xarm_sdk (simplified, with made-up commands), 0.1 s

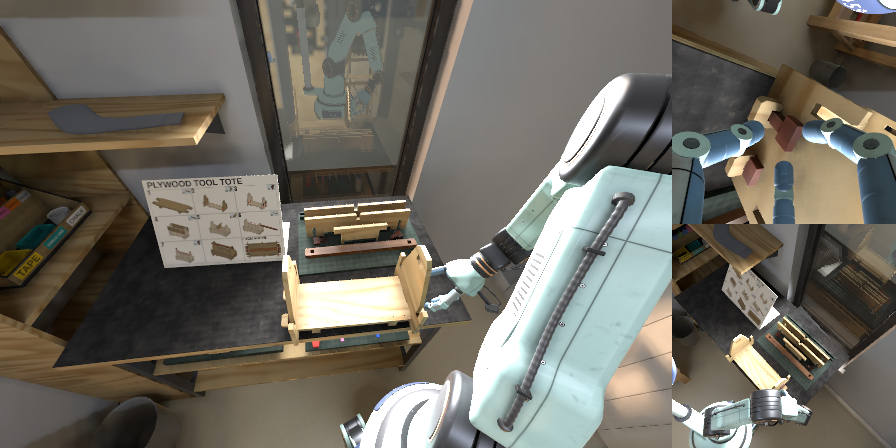R 233 -169 93, 10 59 -80, 28 75 60, 39, tips 0 -28 146, 24 13 146, -24 13 146. Base. Camera 46 180 696, 65 -25 -72, -37 -93 0
arm.set_servo_cartesian([232.6, -169.4, 92.8, 143.2, -5.0, 163.5])
arm.set_gripper_position(232)
arm.move_thumb(0.0, -27.9, 146.3)
arm.move_index(23.6, 13.4, 146.4)
arm.move_middle(-23.6, 13.5, 146.4)
base.move(0.0, 0.0, 0.0)

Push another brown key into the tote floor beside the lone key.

arm.set_servo_cartesian([233.7, -164.8, 99.6, 144.8, -3.1, 163.4])
arm.set_gripper_position(188)
arm.move_thumb(0.0, -23.9, 146.3)
arm.move_index(19.6, 11.4, 146.4)
arm.move_middle(-19.6, 11.5, 146.4)
